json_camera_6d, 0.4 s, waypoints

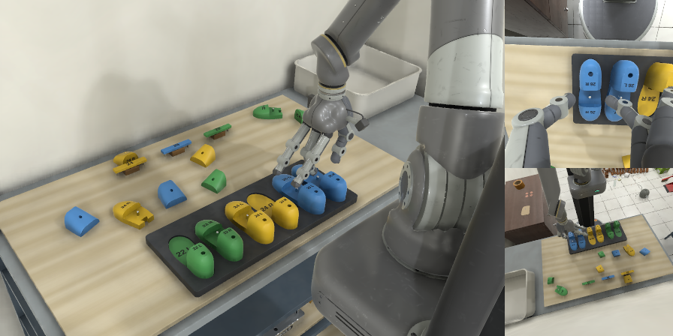R 175 -17 1181, 1 82 57, -78 36 -51, 54, tips 0 -36 175, 30 125 157, 0 41 179, -30 126 156. Base. Camera 781, 3 -81 -59
{"arm": {"position": [0.175, -0.017, 1.181], "rotation": [0.629, 0.434, -0.644, -0.777, 0.365, -0.513], "gripper": 0.054, "thumb": [0.000, -0.036, 0.175], "index": [0.030, 0.125, 0.157], "middle": [0.000, 0.041, 0.179], "ring": [-0.030, 0.126, 0.156]}, "base": [0.000, 0.000, 0.000]}

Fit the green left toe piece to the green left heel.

{"arm": {"position": [0.176, -0.023, 1.177], "rotation": [0.629, 0.432, -0.646, -0.777, 0.364, -0.514], "gripper": 0.053, "thumb": [0.000, -0.039, 0.176], "index": [0.030, 0.124, 0.157], "middle": [0.000, 0.037, 0.178], "ring": [-0.030, 0.125, 0.156]}, "base": [0.000, 0.000, 0.000]}
